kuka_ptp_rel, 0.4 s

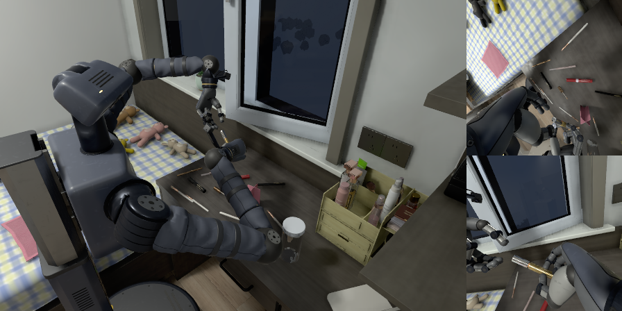R joints 59 24 -69 121 14 -68 115, 517 95 213, 24 77 -59, 97 -18 15, 2, tips 18 34 107, 19 56 108, 6 45 63, -10 43 56, -22 42 51. L joints 114 46 -105 85 132 -95 144, 517 177 284, -4 -82 -57, 40 -53 75, 30, tips 15 -24 124, 24 -69 126, 6 -69 126, -10 -40 66, -21 -39 60. Torso joints 604. Base. Camera -37 -742 880, 46 68 -57, 83 -56 0

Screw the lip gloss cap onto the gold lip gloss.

R: PTP_REL {A1 0.07, A2 -0.26, A3 -0.06, A4 -0.16, A5 -0.01, A6 -0.15, A7 -0.02}
R: GRIP(0.0)
L: PTP_REL {A1 -1.69, A2 0.11, A3 0.24, A4 0.22, A5 0.44, A6 1.48, A7 -1.15}
L: GRIP(30.4)
